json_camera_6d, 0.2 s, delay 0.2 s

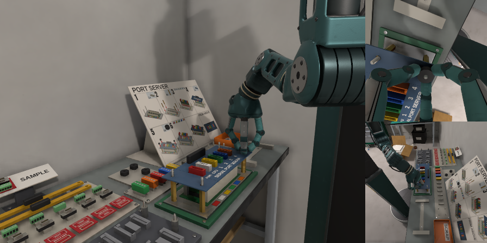R 180 76 686, 3 98 21, 69 13 -71, 21, tips 0 -19 151, 16 9 151, -16 9 152. Base. Camera 320, -3 -98 -22
{"arm": {"position": [0.180, 0.076, 0.686], "rotation": [0.725, -0.167, 0.669, 0.688, 0.129, -0.714], "gripper": 0.021, "thumb": [0.000, -0.019, 0.151], "index": [0.016, 0.009, 0.151], "middle": [-0.016, 0.009, 0.152]}, "base": [0.000, 0.000, 0.000]}

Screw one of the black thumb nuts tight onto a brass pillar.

{"arm": {"position": [0.180, 0.075, 0.686], "rotation": [0.877, -0.134, 0.462, 0.479, 0.176, -0.860], "gripper": 0.025, "thumb": [0.000, -0.021, 0.151], "index": [0.017, 0.010, 0.151], "middle": [-0.018, 0.010, 0.152]}, "base": [0.000, 0.000, 0.000]}
